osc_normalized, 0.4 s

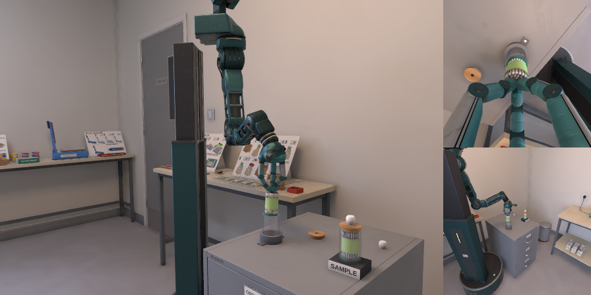R 260 -330 192, -3 3 -100, -81 59 4, 4, tips 0 -9 152, 7 4 152, -12 7 152. Base. Camera 265 -1418 422, -16 98 -8, 99 16 -2

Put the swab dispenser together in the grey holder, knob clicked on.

[0.005, 0.003, -0.123, 0.000, 0.000, 0.000, 1.00, 0.000, 0.000, 0.000, 0.000, 0.000, 0.000, 0.000, 0.000, 0.000, 0.000, 0.000, 0.000]
